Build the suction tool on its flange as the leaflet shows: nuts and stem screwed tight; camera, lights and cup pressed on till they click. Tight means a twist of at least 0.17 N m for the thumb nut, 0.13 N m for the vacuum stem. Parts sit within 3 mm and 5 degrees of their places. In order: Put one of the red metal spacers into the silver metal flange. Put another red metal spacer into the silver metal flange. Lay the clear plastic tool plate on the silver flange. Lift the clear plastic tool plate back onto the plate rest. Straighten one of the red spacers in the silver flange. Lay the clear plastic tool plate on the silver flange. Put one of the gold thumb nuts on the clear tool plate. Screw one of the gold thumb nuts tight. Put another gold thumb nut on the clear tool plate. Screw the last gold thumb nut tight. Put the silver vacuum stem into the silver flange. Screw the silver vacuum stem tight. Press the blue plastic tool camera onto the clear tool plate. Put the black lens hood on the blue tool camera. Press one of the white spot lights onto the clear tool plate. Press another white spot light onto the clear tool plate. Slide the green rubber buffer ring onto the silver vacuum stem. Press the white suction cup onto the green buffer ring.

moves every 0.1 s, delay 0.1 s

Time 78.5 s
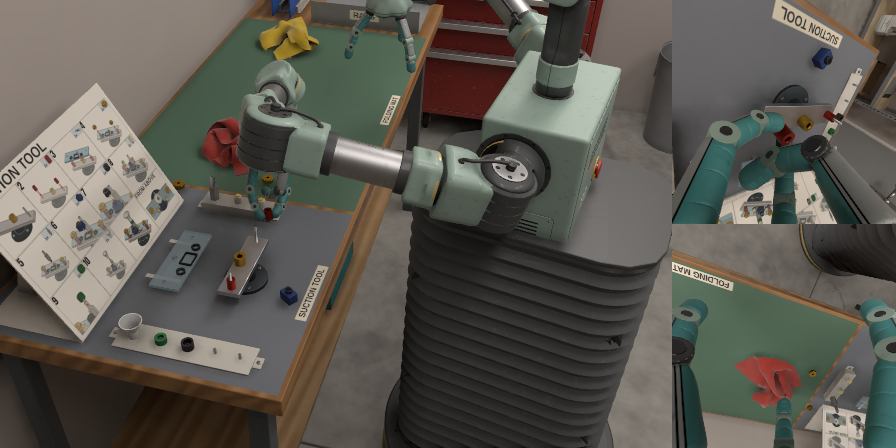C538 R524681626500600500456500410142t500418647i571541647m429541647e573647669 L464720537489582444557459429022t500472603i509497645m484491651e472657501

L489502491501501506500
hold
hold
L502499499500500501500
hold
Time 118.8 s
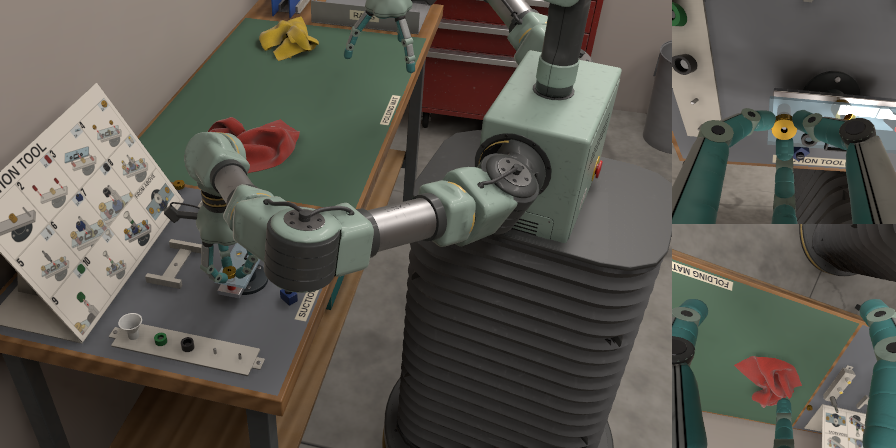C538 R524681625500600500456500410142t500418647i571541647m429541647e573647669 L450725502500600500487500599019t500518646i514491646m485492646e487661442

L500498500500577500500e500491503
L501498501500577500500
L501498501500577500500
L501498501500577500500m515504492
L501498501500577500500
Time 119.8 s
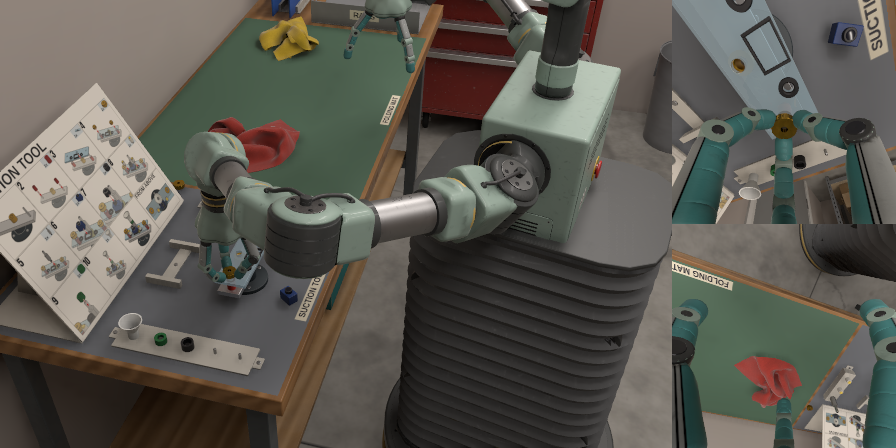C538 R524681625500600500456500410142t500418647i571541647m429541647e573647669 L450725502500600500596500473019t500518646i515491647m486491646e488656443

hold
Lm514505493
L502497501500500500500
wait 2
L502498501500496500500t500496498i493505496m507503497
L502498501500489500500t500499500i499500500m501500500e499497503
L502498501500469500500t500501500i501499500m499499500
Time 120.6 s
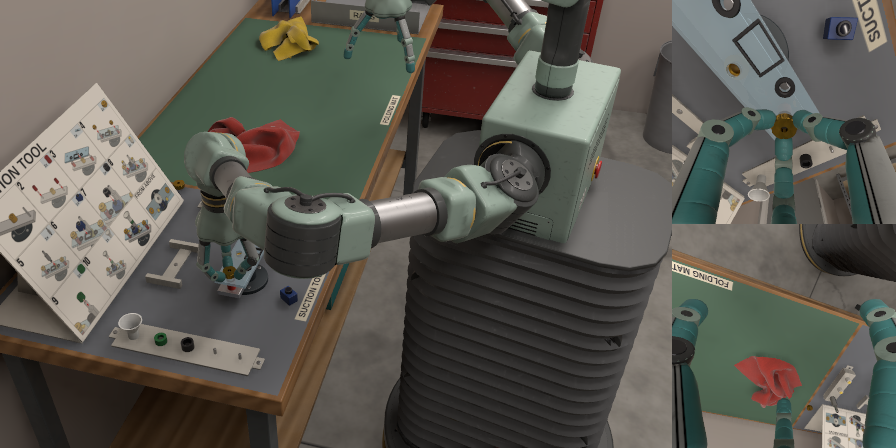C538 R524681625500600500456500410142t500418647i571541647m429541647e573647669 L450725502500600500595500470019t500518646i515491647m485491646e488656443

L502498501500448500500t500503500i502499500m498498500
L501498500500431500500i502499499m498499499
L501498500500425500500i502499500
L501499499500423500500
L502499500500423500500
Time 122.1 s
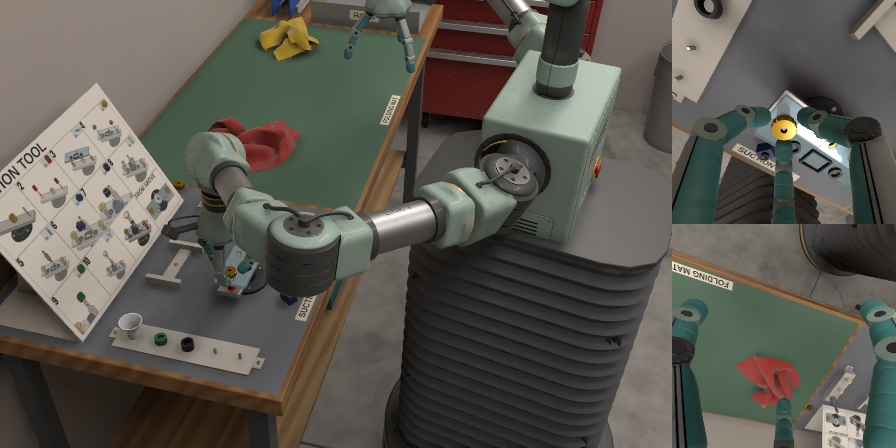C538 R524681625500600500456500410142t500418647i571541647m429541647e573647669 L450725502500600500414500550030t500523647i520489647m481489647e487663441

L501498501500424500500
L501498501500424500500
L501499500500423500500
L501499500500423500500
L501499500500423500500
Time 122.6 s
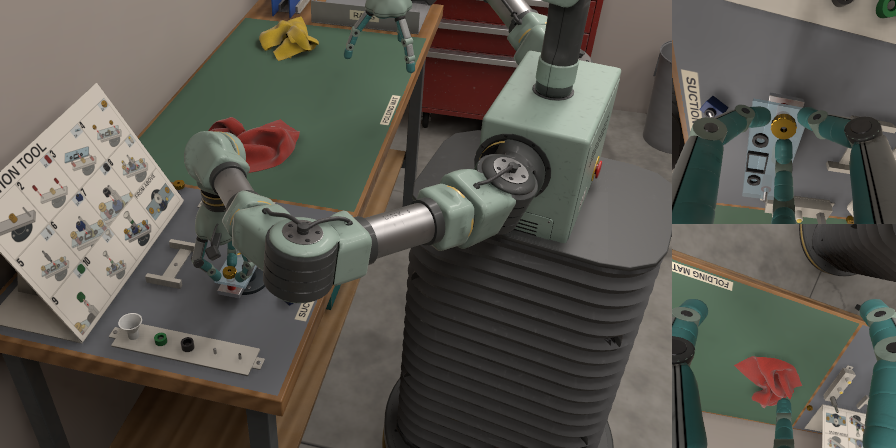C538 R524681625500600500456500410142t500418647i571541647m429541647e573647669 L450725502500600500423500436030t500523647i520489647m481489647e486667441

L502499500500423500500e498506502
L501498500500423500500
L502498500500423500500
L501498500500423500500
L501499500500428500500
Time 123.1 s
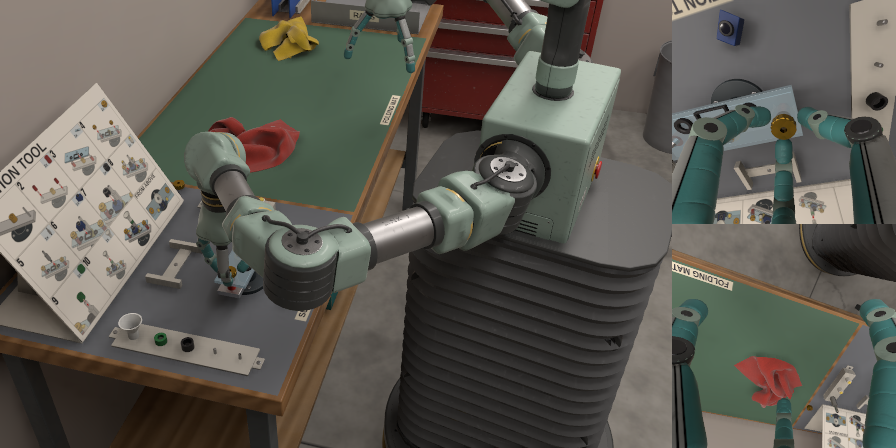C538 R524681625500600500456500410142t500418647i571541647m429541647e573647669 L450725502500600500512500401030t500523647i520489647m481489647e486669441

L501499500500448500500
hold
hold
L501498501500498500500
hold
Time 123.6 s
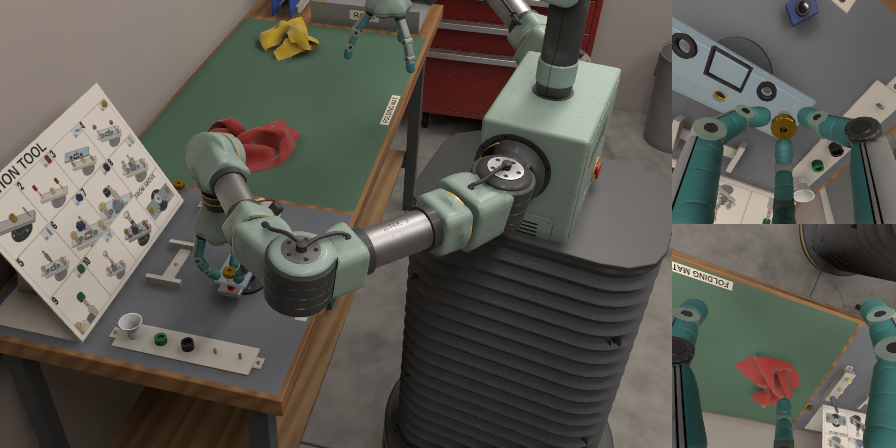C538 R524681625500600500456500410142t500418647i571541647m429541647e573647669 L450725502500600500572500431030t500523647i520489647m481489647e486672441

hold
L502498500500503500500t500495500i495503500m504503500
L502499500500509500500
L502499500500530500500t500495500m504503500
L501499500500552500500t500497500m502501500
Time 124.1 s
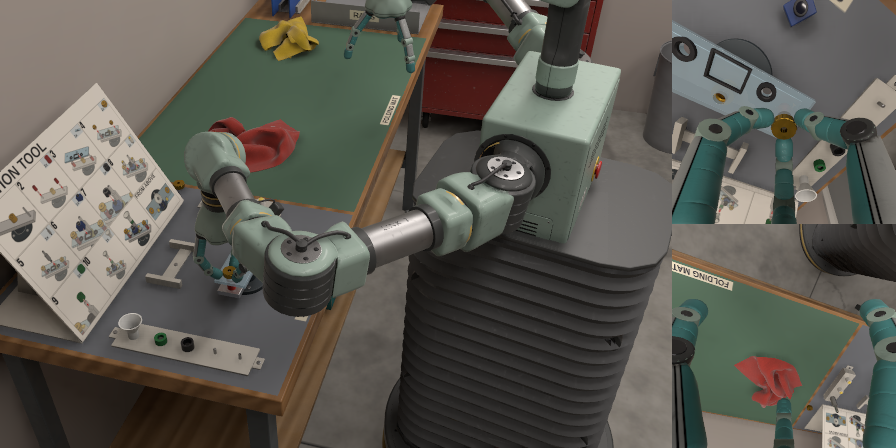C538 R524681625500600500456500410142t500418647i571541647m429541647e573647669 L450725502500600500565500424022t500519647i516491647m483491647e486671441

L501498500500568500500t500496498i494503497m505502497
L501498500500575500500t500493496i489507494m511505494e499489503
L501498500500576501500t500490495i486509492m515507492
L501498500500577501500t500491496m514506493
L501498500500577501500
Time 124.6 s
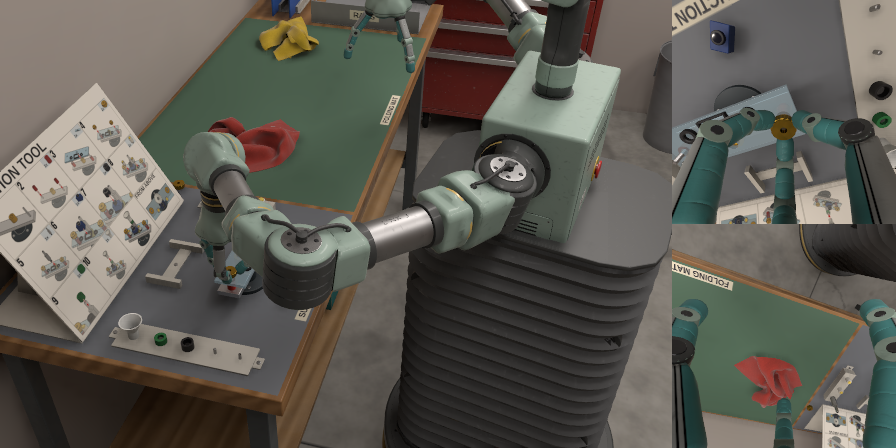C538 R524681625500600500456500410142t500418647i571541647m429541647e573647669 L450725502500600500478500403019t500517646i515490646m484492646e486668441

L501498500500577500500i488510492
L501497500500577500500m514505493
L501498500500577500500i488510493
L501497500500577500500e500491502
L501498500500577500500
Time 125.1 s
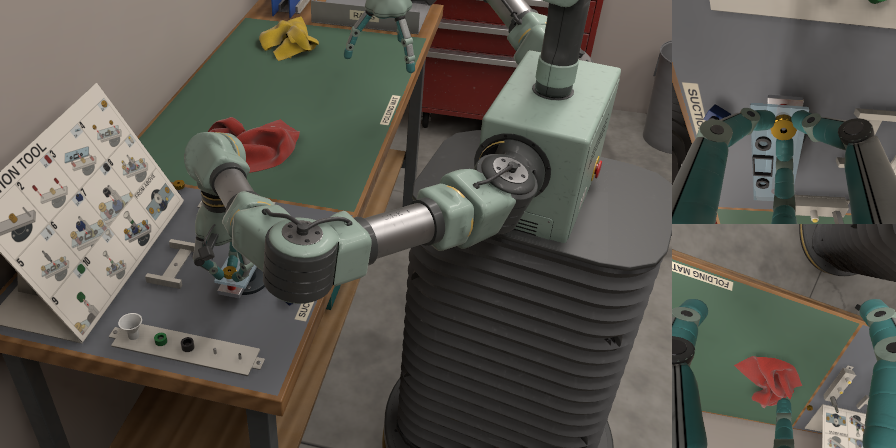C538 R524681625500600500456500410142t500418647i571541647m429541647e573647669 L450725502500600500403500477019t500517646i515491646m484492646e487666441

L501497500500577500500
L501498500500577500500
L501497500500577501500
L501498500501577501500e500490503
L501498500501577500500
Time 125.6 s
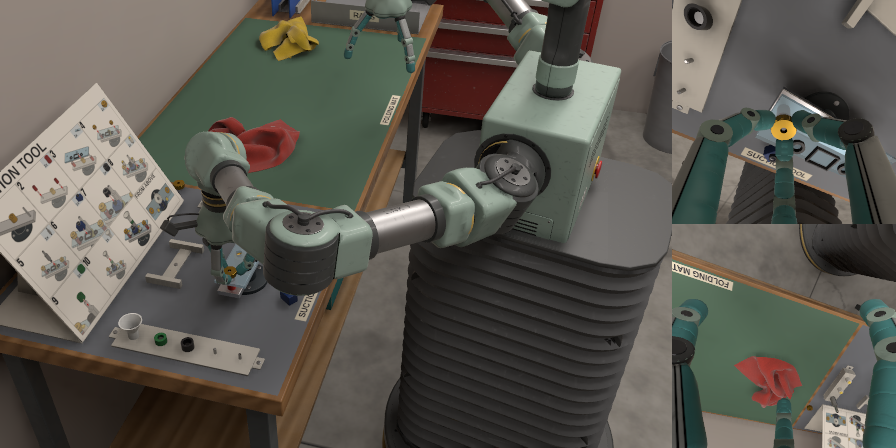C538 R524681625500600500456500410142t500418647i571541647m429541647e573647669 L450725502500600500445500584019t500517646i515491646m484492646e487662442

L501498500500576500500
L501498500500576500500
L501497500500577500500
L501497500500577500500m514504493
L501498500500577500500
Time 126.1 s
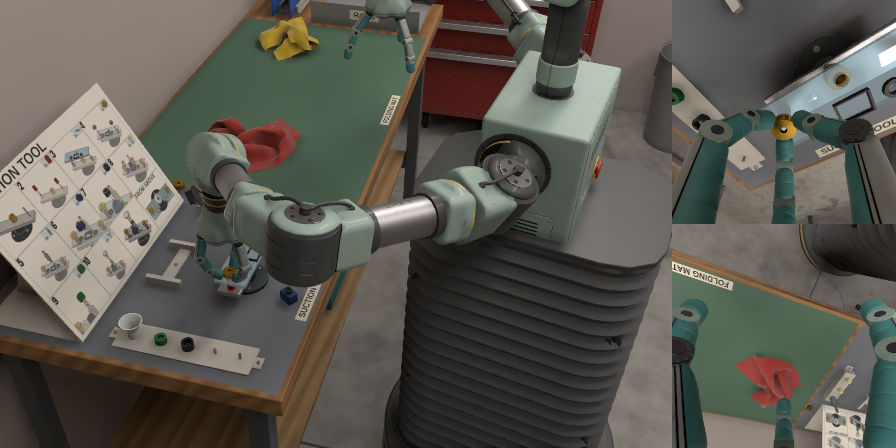C538 R524681625500600500456500410142t500418647i571541647m429541647e573647669 L450725502500600500551500586019t500517646i515491646m485492646e487659442

L501498500500577500500
L501498500500577500500
L501497500500577500500
L501497501500573500500e499492505
L501497501500552500500
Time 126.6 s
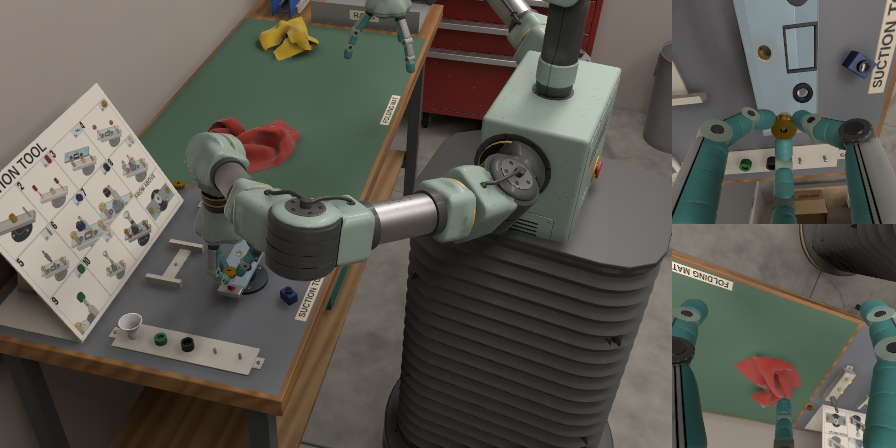C538 R524681625500600500456500410142t500418647i571541647m429541647e573647669 L450725502500600500600500504019t500517646i515491646m485491646e488657442

L501497501500528500500
hold
hold
hold
L501498500500497500500t500493497i490507495m510504496
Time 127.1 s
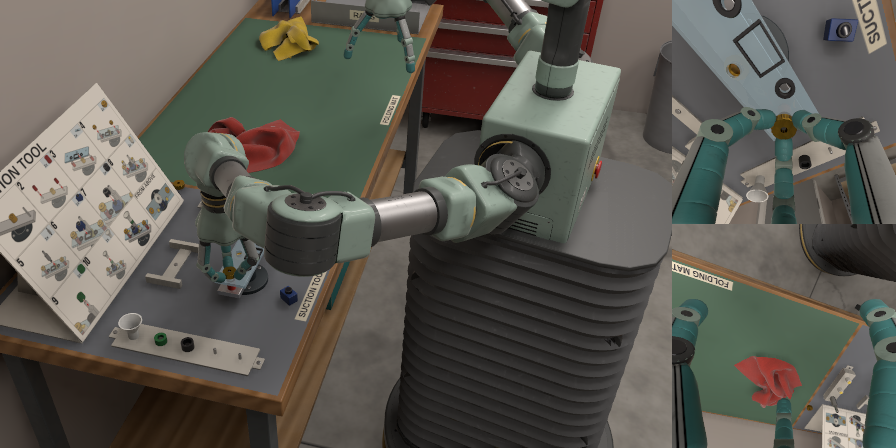C538 R524681625500600500456500410142t500418647i571541647m429541647e573647669 L450725502501600500595499470019t500517646i515491646m485491646e488656443

L501498500500490500500t500498499i497502499m503501499
L502497500500470500500t500501500i501500500m499500500
L502498501500448501500t500502500i502499500m498499500
L502498501500432501500t500503500i502498500m497498500
L501499500500425500500e498504501
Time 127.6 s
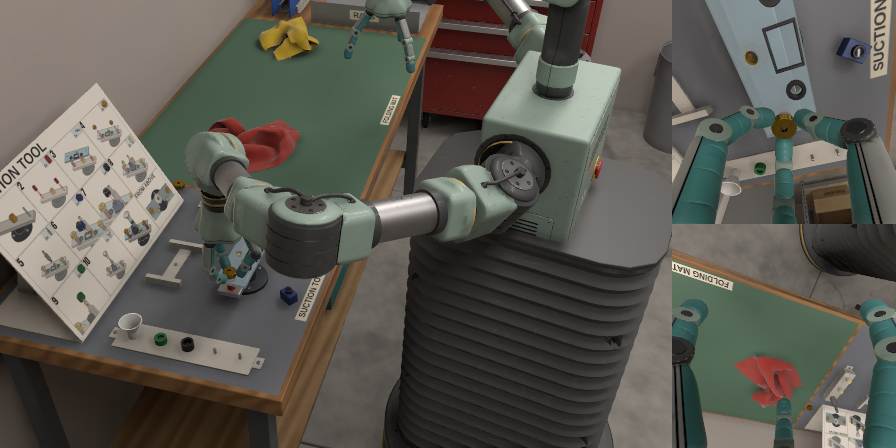C538 R524681625500600500456500410142t500418647i571541647m429541647e573647669 L450725502500600500598500517024t500520646i517491647m483490646e488657442

L501499500500424500500
L501498500500423500500t500501500i502499500
L502498500500423500500t500501500m499500500
L502498500500423500500t500501500i501499500
L501498500500423500500t500501500m499500500
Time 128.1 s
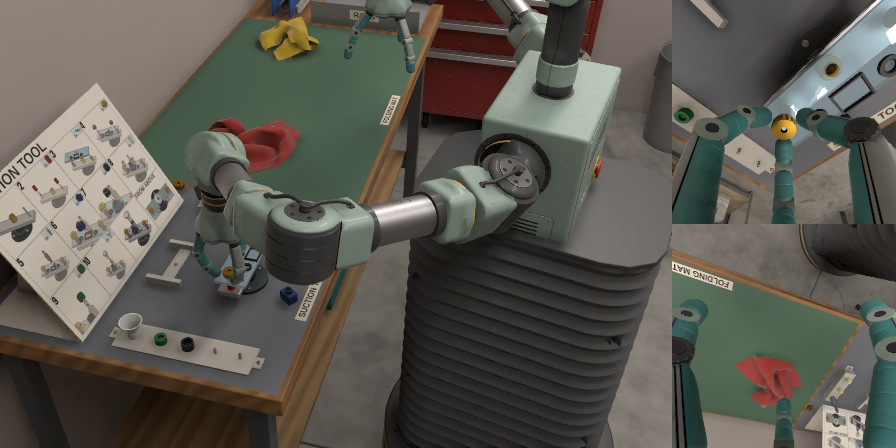C538 R524681625500600500456500410142t500418647i571541647m429541647e573647669 L450725502500600500528500596028t500522646i520489647m481489646e487659442

L501499500500424500500
L501499500500424500500
L501499500500424500500e498505502
L501498500500423500500
L501498500500423500500
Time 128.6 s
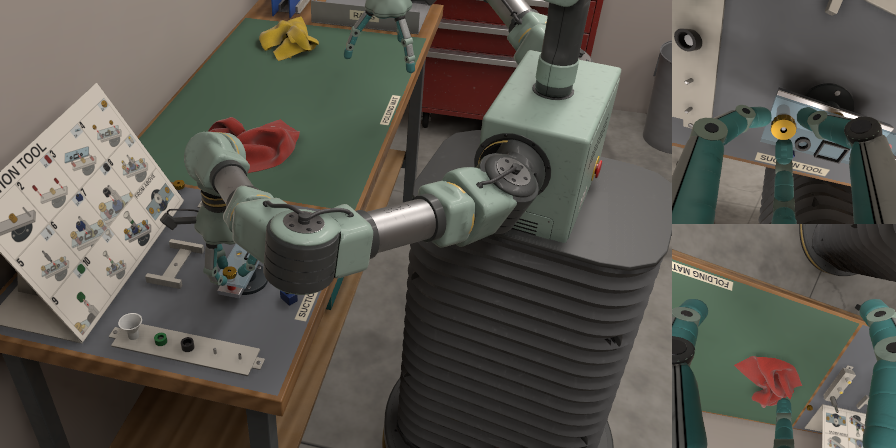C538 R524681625500600500456500410142t500418647i571541647m429541647e573647669 L450725502500600500435500576029t500523646i519489647m481489646e487662442

L502498500500423500500
L502499500499423500500
L502499500499423500500
L501499500500424500500
L501498500500424500500e498504502
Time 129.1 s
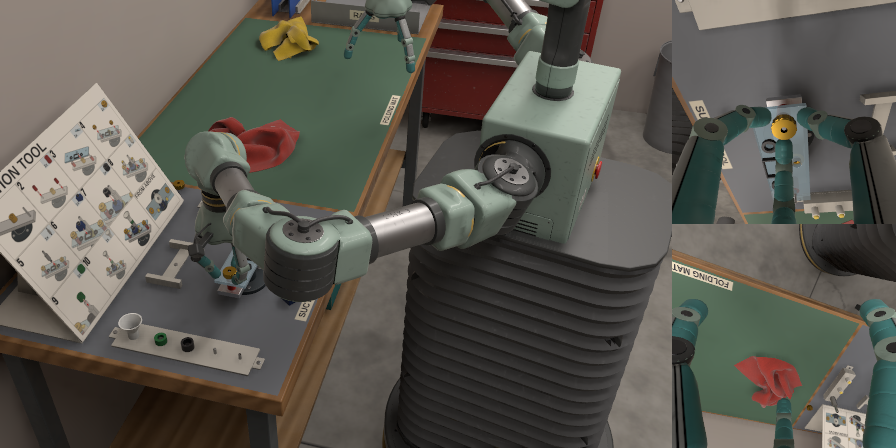C538 R524681625500600500456500410142t500418647i571541647m429541647e573647669 L450725502500600500406500465029t500523646i519489647m481489646e487666441

L501498500500424500500
L501498501500423500500
L501499501500423500500
L501499500500423500500
L501499500500423500500
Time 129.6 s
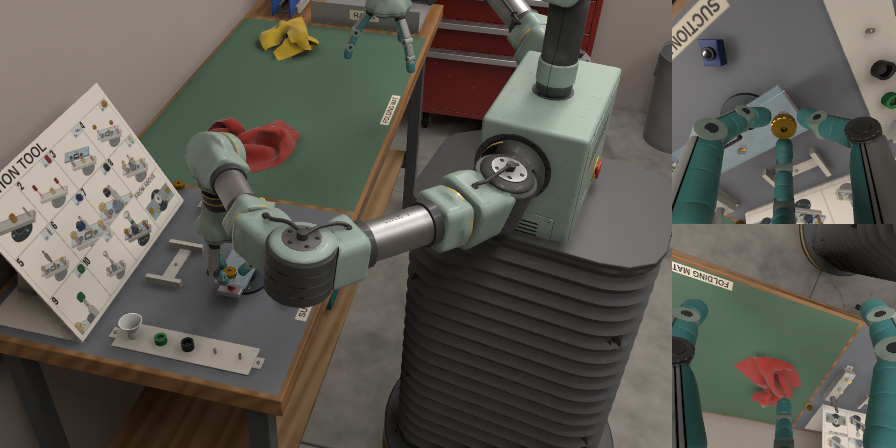C538 R524681625500600500456500410142t500418647i571541647m429541647e573647669 L450725502500600500479500402029t500523646i519489647m481489646e486667441

L501498500500424500500
L501498500500428500500
L501498500500448500500
hold
L502499500500490500500
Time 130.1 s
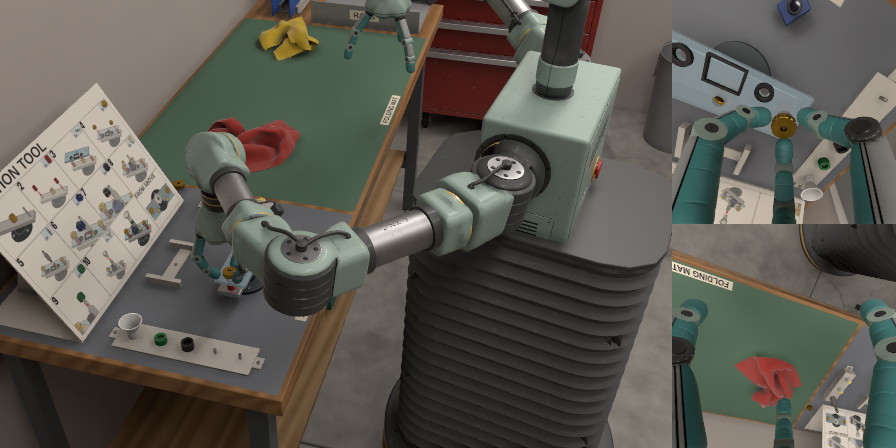C538 R524681625500600500456500410142t500418647i571541647m429541647e573647669 L450725502500600500569500428029t500523646i519489647m481489646e486671441

hold
hold
hold
L501498500500503500500t500496500i495503500m504502500
L501498500500510500500
L501498501500530500500t500496500e498493504
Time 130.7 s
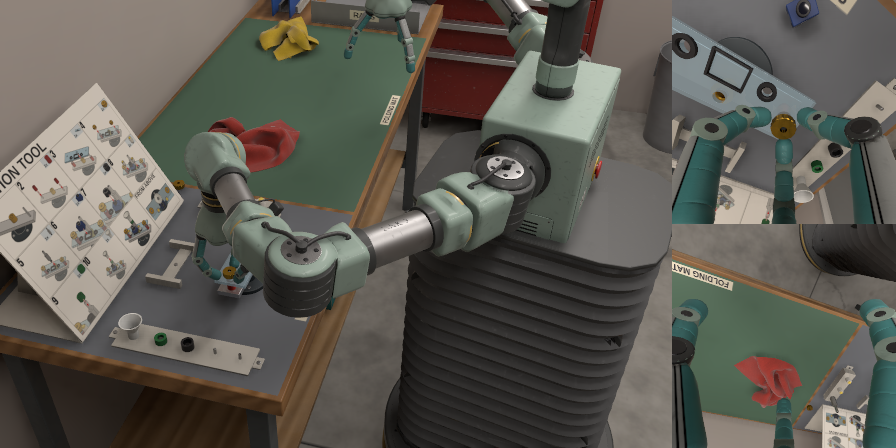C538 R524681625500600500456500410142t500418647i571541647m429541647e573647669 L450725502500600500571500430026t500521646i518490647m482490646e486672441

L501499501500552500500t500496500i499501499m504502500
L501499501500568500500t500498499i496503498m503501499
L501499500500575500500t500494497i491506495m508504496
L501498500500576501500t500490495i485510492m514507492
L501498500500577501500t500488494i483511490m516509491
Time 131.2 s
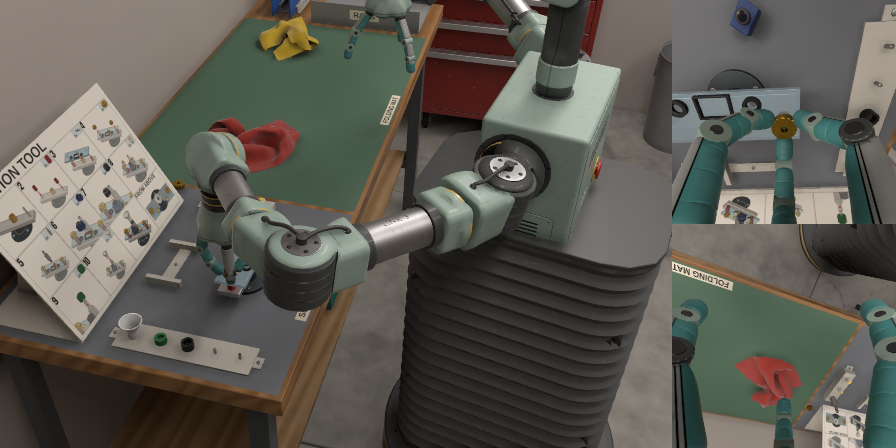C538 R524681625500600500456500410142t500418647i571541647m429541647e573647669 L450725502501600500499500400020t500518646i515490647m485491646e486668441

L501498500500577501500
L501498500500577500500m514508492e500489502
L501498500500577500500i485511491
L501498500500577500500
L501498500500577500500
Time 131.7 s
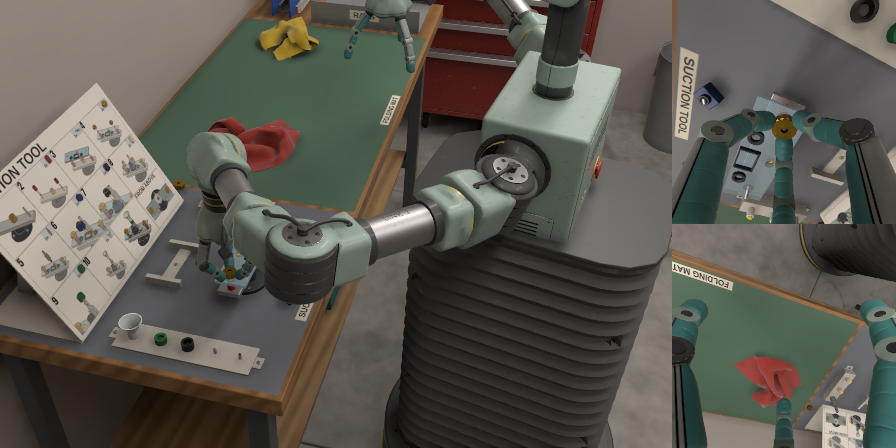C538 R524681625500600500456500410142t500418647i571541647m429541647e573647669 L450725502500600500415500447018t500517646i514490646m485492646e487665441

L501498500500577500500
L501498500500577500500
L501498500500576500500
L501498500500576500500
L501498500500577500500i486512491
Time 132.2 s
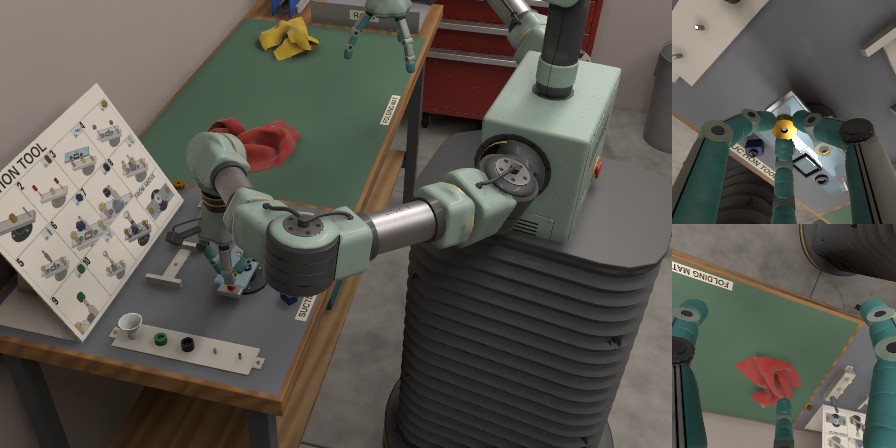C538 R524681625500600500456500410142t500418647i571541647m429541647e573647669 L450725502500600500421500561018t500517646i514490646m485492646e487662442

L501498500501577500500e500491503
L501498500501577500500
L501498501501577500500
L501498501500577500500
L501498501500577500500
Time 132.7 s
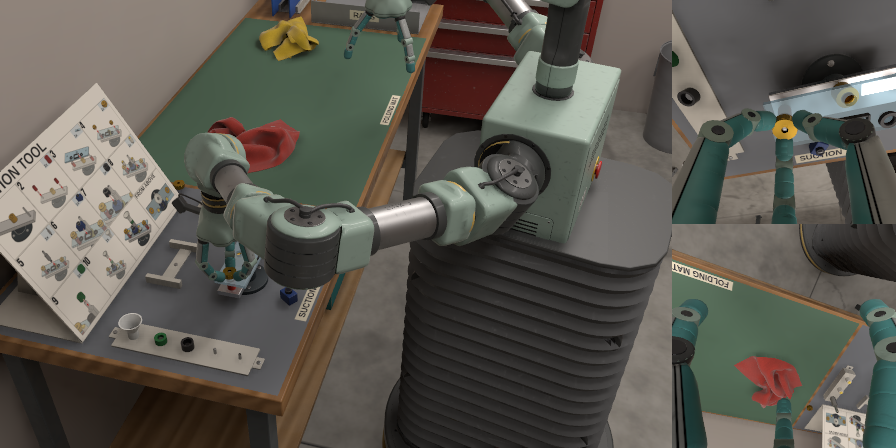C538 R524681625500600500456500410142t500418647i571541647m429541647e573647669 L450725502500600500520500598018t500517646i514491646m485492646e487659442

L501498500500577500500
L502498500500577500500i487513492m515507492
L502498500500577500500e499491505
L502498500500577500500i489515492m517504492
L502498499500573500500
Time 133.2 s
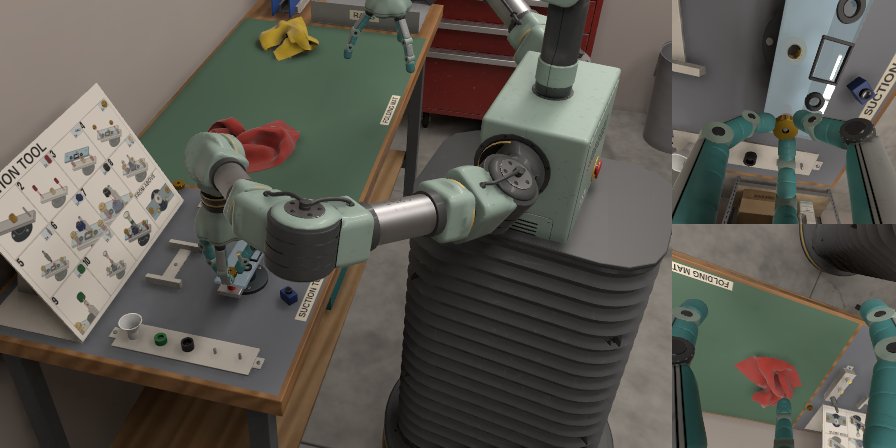C538 R524681626500600500456500410142t500418647i571541647m429541647e573647669 L450725502500600500593500537019t500518646i512489646m483495646e488657443

L501498499500553500500i491515492m520501491
L501498500500529500500i490516492m519498492
Li491519491m519495493
Li492521491m519494493
hold
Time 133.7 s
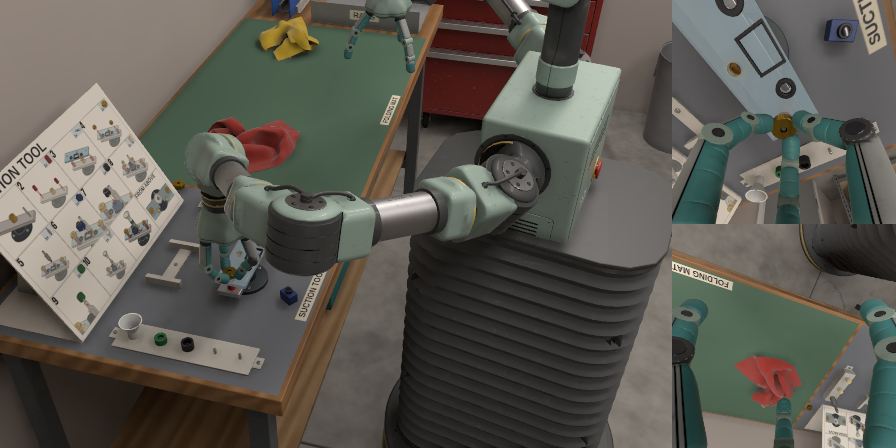C538 R524681625500600500456500410142t500418647i571541647m429541647e573647669 L450725502500600500595500470018t500517645i512488646m484499645e488655443

Lm520492493
Lt500494498i494509496m510498497
L501496500t500499500i499500500m500501500
L501495501t500502500i501499500m499500500
L501495501t500503500i503499500m498498500
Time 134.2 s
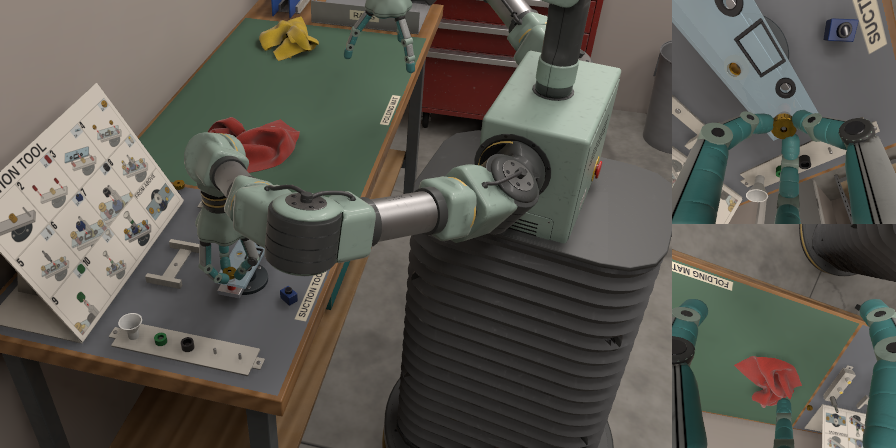C538 R524681625500600500456500410142t500418647i571541647m429541647e573647669 L450725502500600500595500470020t500518646i512487647m483499645e488655443

L502494500t500503499i504499499m497497499
L502492500t500505500i507498500m496494500
L502486500i507500500m496491500
L501476500m498492502
L501472500
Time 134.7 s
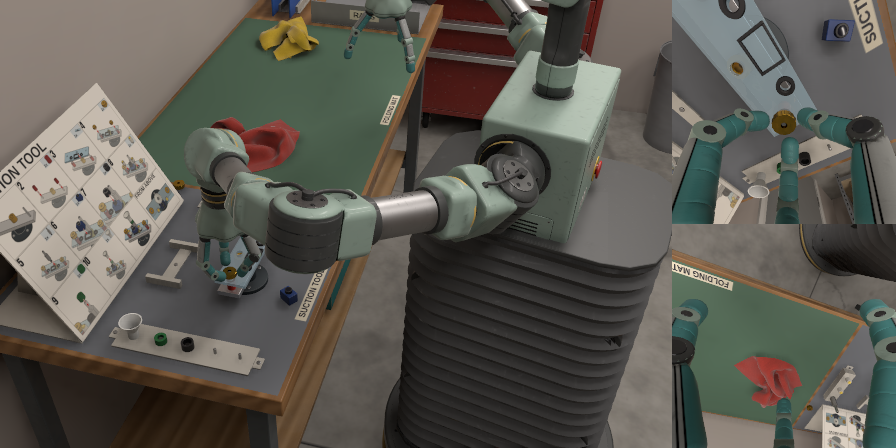C538 R524681625500600500456500410142t500418647i571541647m429541647e573647669 L450723502500600500595500469030t500524646i518485646m479494645e488654443

L501474500i502501500m500497501
L502482500
hold
hold
L501498500
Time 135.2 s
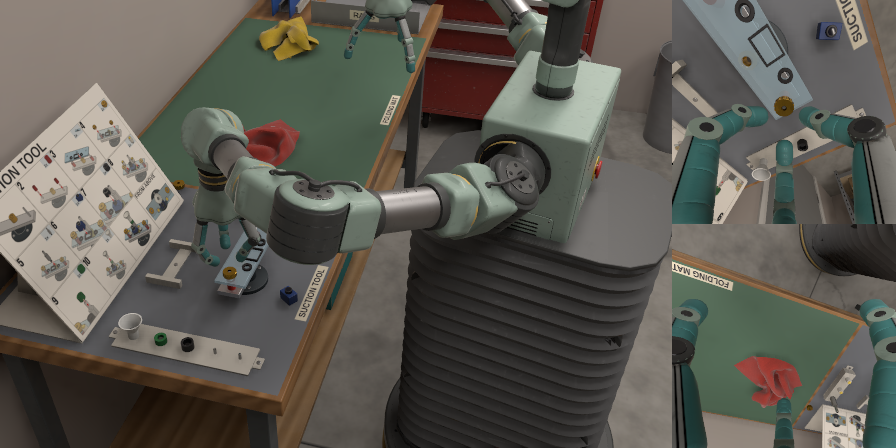C538 R524681625500600500456500410142t500418647i571541647m429541647e573647669 L450714502500600500595500469034t500525646i522487646m478488647e489651443

hold
hold
B502497501
B510489505
B520478510
B531468514
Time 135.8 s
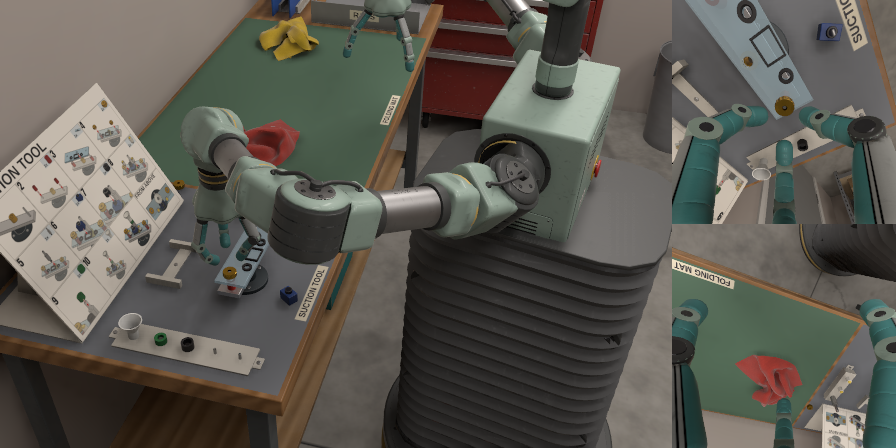C538 R522680628500600501457501410142t500418647i571541647m429541647e570647674 L450714504500600501596500471034t500525646i522487646m478488647e489650447

B538460517
B542456518
B541456519
B536461517
B529469514
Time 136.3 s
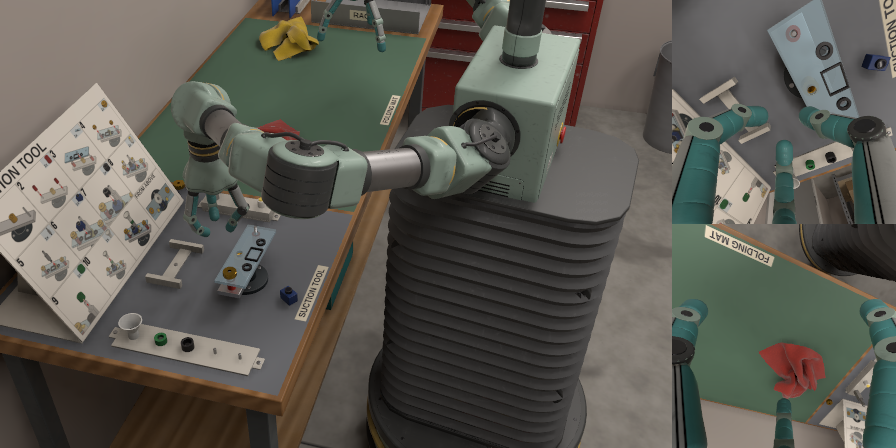C538 R506681654501600499463500407142t500418647i571541647m429541647e552647699 L442714525501600499597499477034t500525646i522487646m478488647e486650468

B520479509
hold
hold
hold
hold
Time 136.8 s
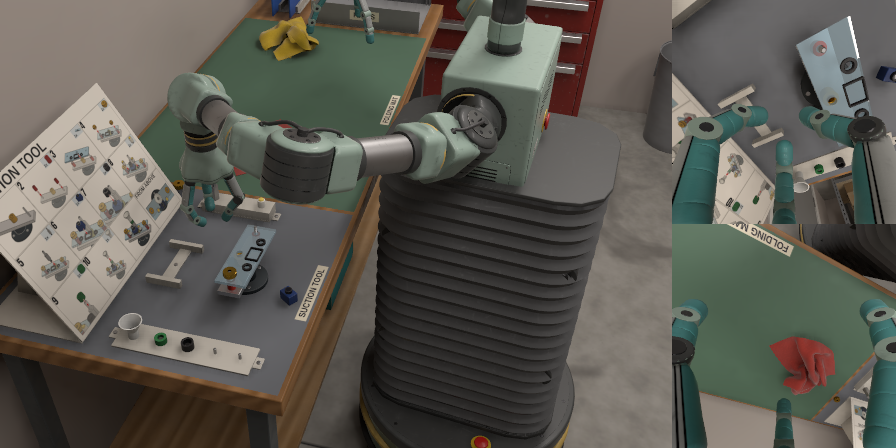C538 R503681657500600500464500407142t500418647i571541647m429541647e547647705 L441714528500600500598500478034t500525646i522487646m478488647e485651473

hold
hold
hold
hold
hold
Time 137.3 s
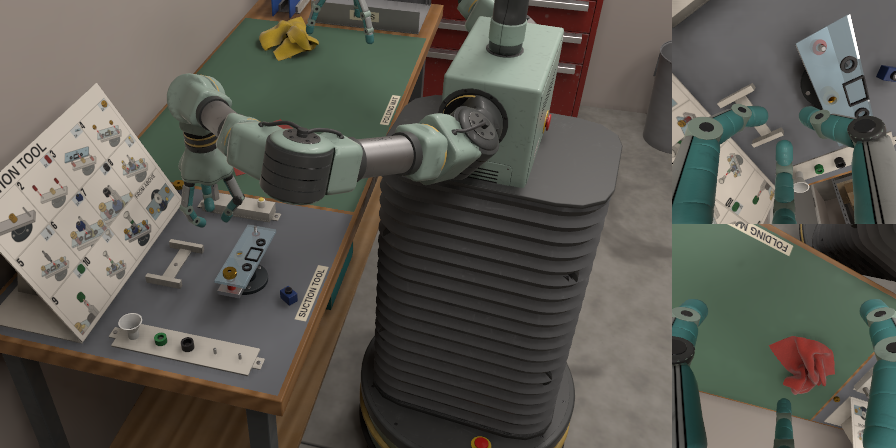C538 R503681658500600500464500407142t500418647i571541647m429541647e547647705 L440714528500600500598500478034t500525646i522487646m478488647e485650473

hold
hold
hold
L498499507500497500500
L495499515500492500500
L491499530500484500500
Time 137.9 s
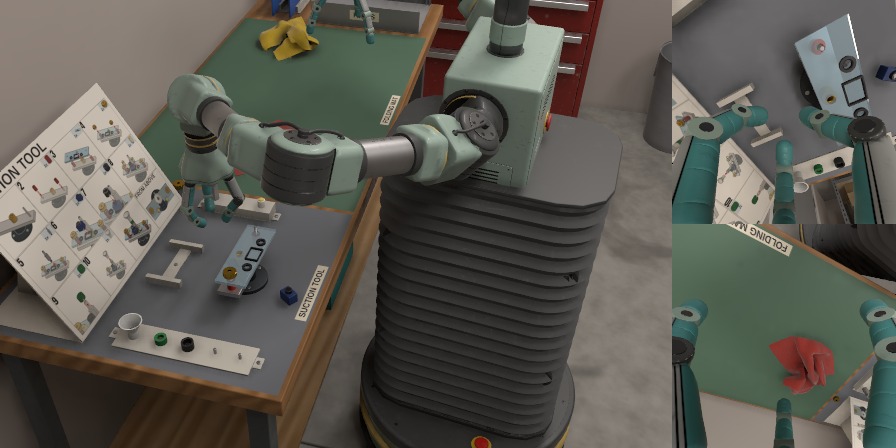C538 R503681658500600500464500407142t500418647i571541647m429541647e548647705 L440714529500600500598500480034t500525646i522487646m478488647e484650475

L488500545500477500500
L491501557500472500500
L496501565500470501500
L504500567500469501500
L511500568500469501500
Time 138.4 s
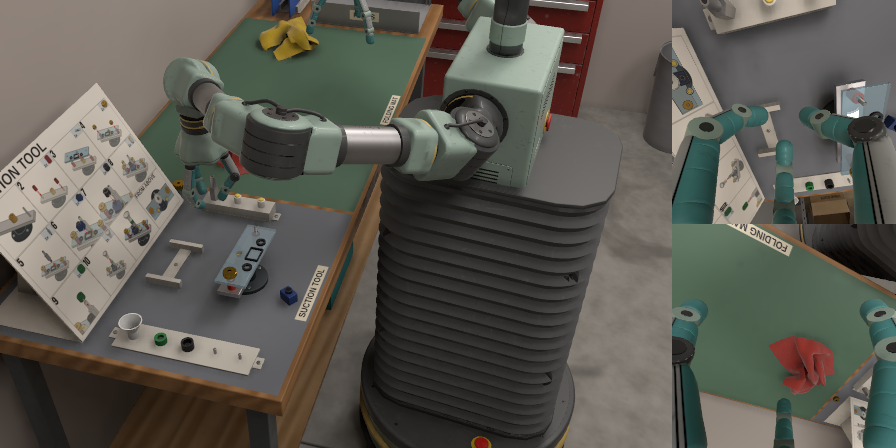C538 R503681658500600500464500407142t500418647i571541647m429541647e547647705 L436715549501600499599499515034t500525646i522487646m478488647e473649493

L515501567501469500500
L515502567501470500500
L510505566501470500500
L501507564500469500500
L483513555500469500500
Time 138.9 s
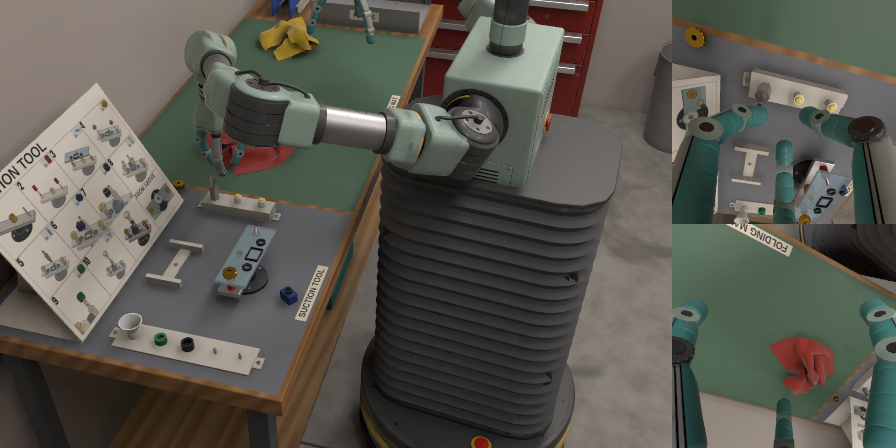C538 R503681658500600500464500407142t500418647i571541647m429541647e548647705 L441716578501600500583500556034t500525646i522487646m478488647e466650515

L465517543500470501500
L450521526501472501500
L443524513501475501500
L444528502501478501500
L450531497500482501500
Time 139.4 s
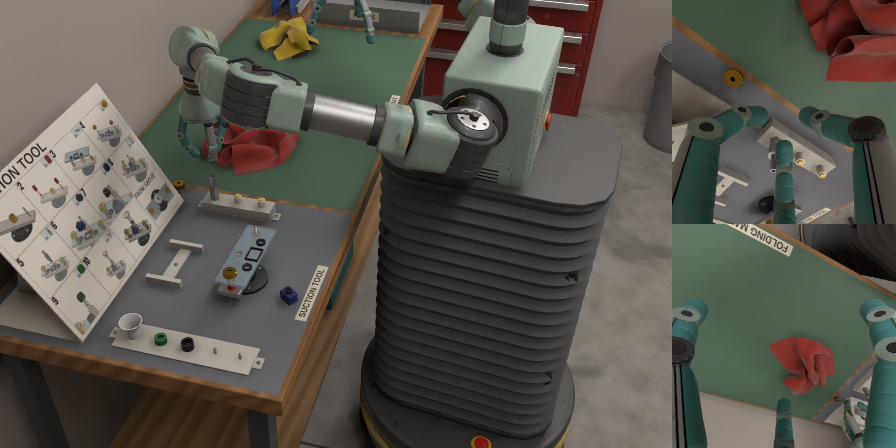C538 R503681658500600500464500407142t500418647i571541647m429541647e548647705 L424724593501600500554499584034t500525646i522487646m478488647e463659536

L465529495500487501500
L480524496500491501500
L492514497
hold
L500500498
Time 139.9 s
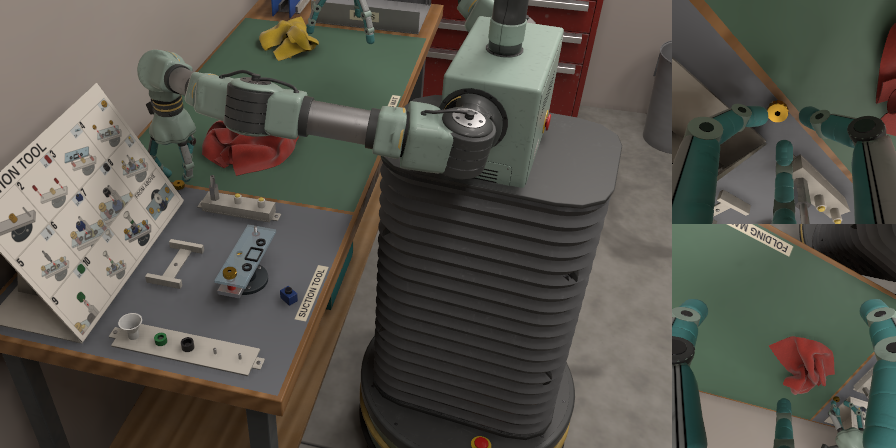C538 R503681658500600500464500407142t500418647i571541647m429541647e548647705 L412735592501600500539499592034t500525646i522487646m478488647e462667543

hold
hold
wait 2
L502499497
hold
hold
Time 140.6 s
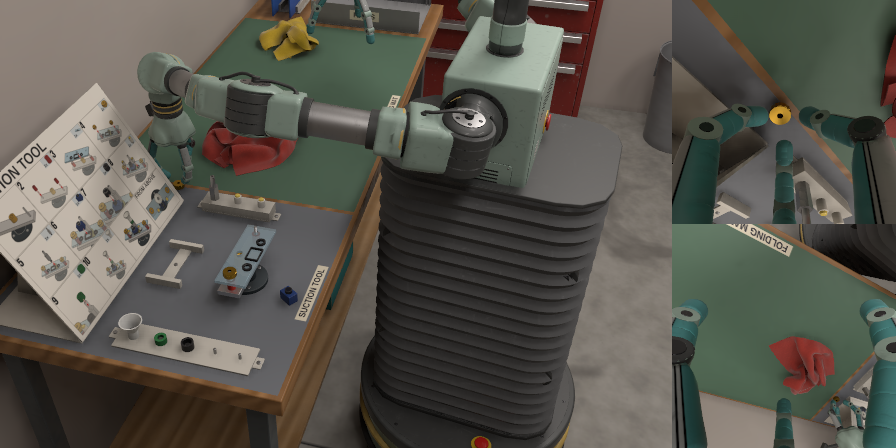C538 R503681658500600500464500407142t500418647i571541647m429541647e548647705 L412735592501600500539500592034t500525646i522487646m478488647e462667542

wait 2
L499502498
L498506498
L498511498
L500514499
L501513499
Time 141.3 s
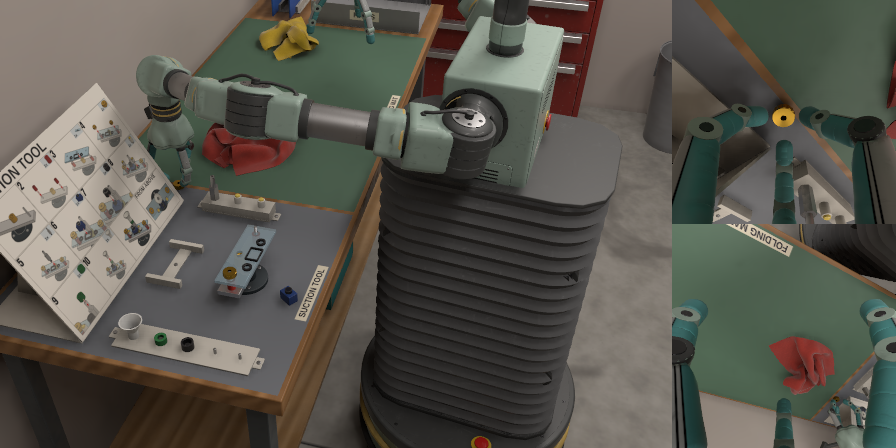C538 R503681658500600500464500407142t500418647i571541647m429541647e548647705 L411738591501600500539500592034t500525646i522487646m478488647e462669543

L501510499
hold
hold
L502499499
hold
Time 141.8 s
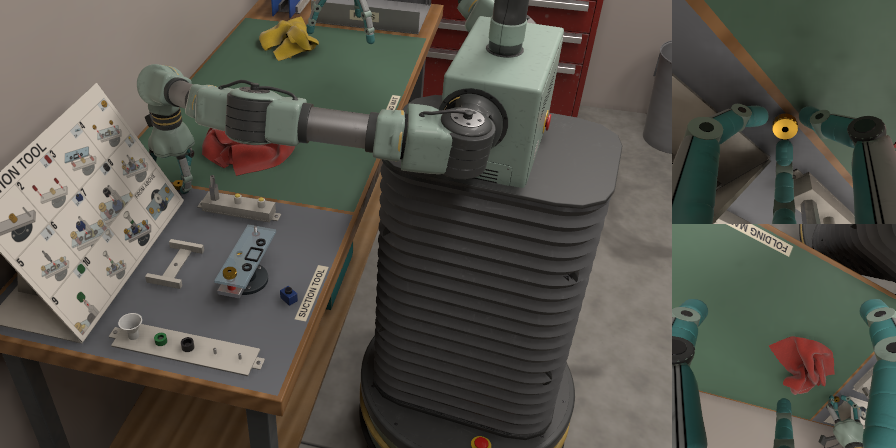C538 R503681658500600500464500407142t500418647i571541647m429541647e548647705 L411741591501600500539500592034t500525646i522487646m478488647e462671543

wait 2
Lt500496500i496502500m504502500
hold
Li496502500m504502500
Lt500496500i496503500m505502500
Li496503500m505502500
Lt500496500i496503500m504502500
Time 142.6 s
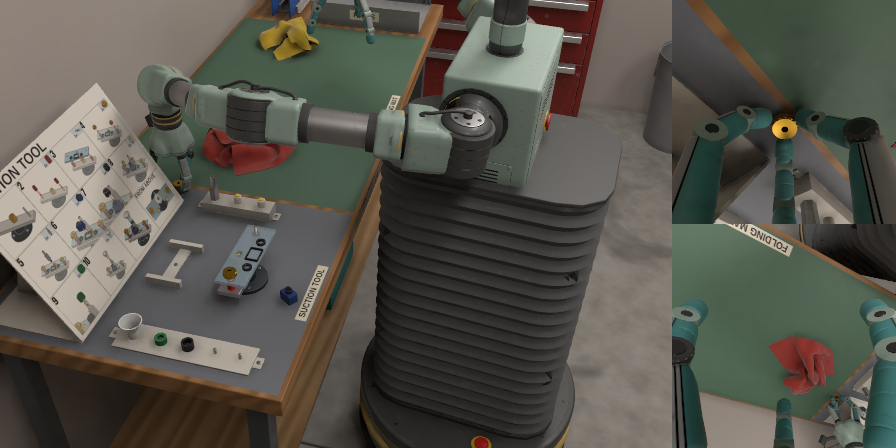C538 R503681658500600500464500407142t500418647i571541647m429541647e548647705 L411741591501600500539500592024t500520646i517490646m483490647e462671543

Lt500501500i496502500m500501500
Lt500498499i497502498m504503498
Lt500495498i493504496m508505496
Lt500493497m509505495
L502497499m508504496
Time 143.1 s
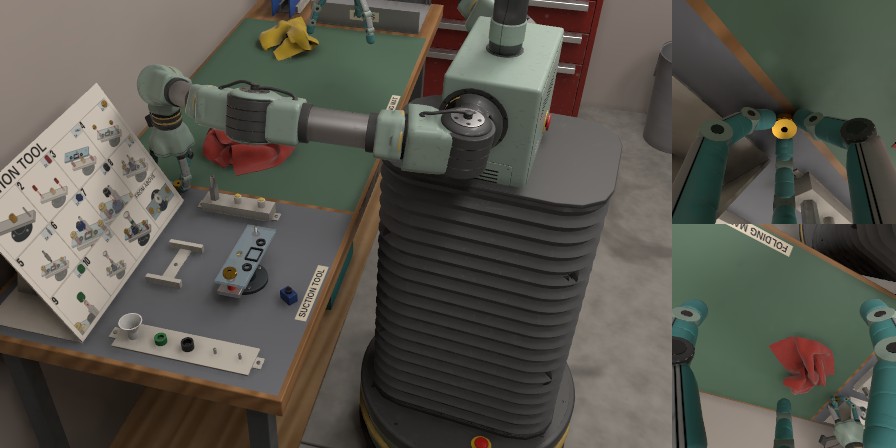C538 R503681658500600500464500407142t500418647i571541647m429541647e548647705 L411741591501600500539500592020t500519646i515491646m485492647e462671543

L502494499
L505488500500496500500t500495498
L511482502500489500500i493504497
L522475506500477500500
L536471510500465501500
